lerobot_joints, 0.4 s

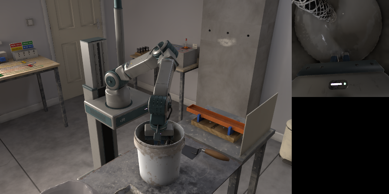R joints -15 57 -63 88 -128 -76 -12, 572 -196 929, -7 10 -99, -72 -70 -1, 11. Torso joints 509. Base. Camera 1146 -819 1567, -65 63 -42, 70 71 -2
{"j1.pos": -14.6, "j2.pos": 56.6, "j3.pos": -62.9, "j4.pos": 87.8, "j5.pos": -127.9, "j6.pos": -75.9, "j7.pos": -11.8, "grip.pos": 10, "t1.pos": 509.5, "forward.pos": 0.0, "left.pos": 0.0, "turn_left.pos": 0.0}

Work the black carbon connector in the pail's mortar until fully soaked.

{"j1.pos": -15.7, "j2.pos": 56.8, "j3.pos": -64.0, "j4.pos": 88.6, "j5.pos": -125.9, "j6.pos": -69.3, "j7.pos": -12.7, "grip.pos": 29, "t1.pos": 509.5, "forward.pos": 0.0, "left.pos": 0.0, "turn_left.pos": 0.0}
